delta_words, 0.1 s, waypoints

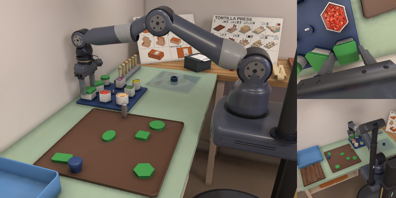R -267 475 1086, 1 100 -1, -33 0 -95, 65. Base. Camera 537, 0 44 90, 100 0 0

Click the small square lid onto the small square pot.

R up 2 tipaway 0 B500500500
